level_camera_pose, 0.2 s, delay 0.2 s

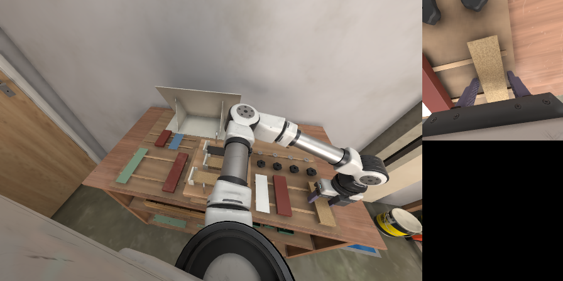R 423 554 207, 0 100 0, 98 0 -20, 63. Base. Camera 590, 0 72 69, 100 0 0
R606639302500600500598500480063 B500500500

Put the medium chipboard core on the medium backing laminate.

R606639302500600500598500480045
